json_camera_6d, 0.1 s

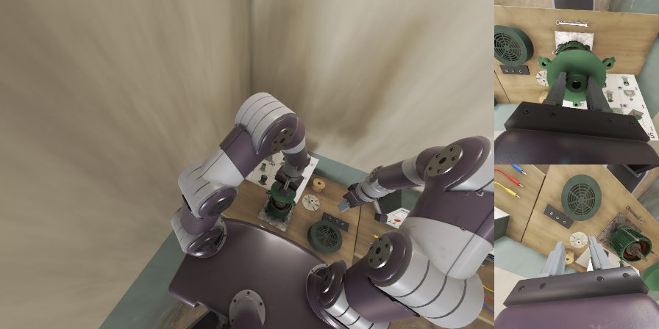R 407 168 667, 1 56 83, -96 24 -16, 46. L 160 108 714, -1 57 82, -80 -49 33, 39. Base. Camera 946, 0 -56 -83
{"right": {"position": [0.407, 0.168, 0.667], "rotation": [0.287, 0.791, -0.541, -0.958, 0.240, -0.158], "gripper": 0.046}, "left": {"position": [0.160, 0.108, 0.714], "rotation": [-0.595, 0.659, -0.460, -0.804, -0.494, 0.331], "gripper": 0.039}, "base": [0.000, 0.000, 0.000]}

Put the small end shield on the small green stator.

{"right": {"position": [0.407, 0.168, 0.668], "rotation": [0.287, 0.790, -0.541, -0.958, 0.240, -0.158], "gripper": 0.046}, "left": {"position": [0.171, 0.124, 0.734], "rotation": [-0.629, 0.640, -0.442, -0.777, -0.519, 0.355], "gripper": 0.020}, "base": [0.000, 0.000, 0.000]}
